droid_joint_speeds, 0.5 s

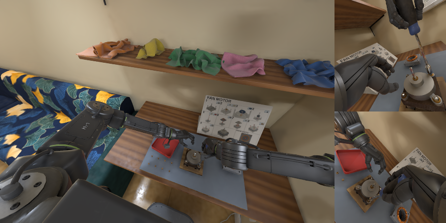R joints 81 43 -105 133 36 -71 88, 406 -64 250, -7 5 -100, 96 27 -5, 20, tips 13 22 104, 21 53 106, 5 56 105, -8 36 47, -18 35 43. L joints 69 37 -115 90 43 12 41, 479 14 151, -1 -52 -86, -53 73 -43, 26, tips 12 -20 104, 20 -59 106, 5 -58 105, -8 -34 55, -18 -33 50. Torso joints 840. Base. Camera 131 28 752, 66 23 -71, 33 -94 0

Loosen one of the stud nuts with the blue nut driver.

[0.14, 0.15, -0.13, -0.10, 0.27, 0.66, -0.88, 0.93, 0.000, 0.000, 0.000, 0.000, 0.000, 0.000, 0.000, 0.000, 0.000, 0.000, 0.000, 0.000, 0.000, 0.000, 0.000, 0.00, 0.00, 0.00, -0.01, 0.00, 0.00, 0.00, 0.68, 0.000, 0.000, 0.000, 0.000, 0.000, 0.000, 0.000, 0.000, 0.000, 0.000, 0.000, 0.000, 0.000, 0.000, 0.000, 0.000, 0.000, 0.000, 0.000]
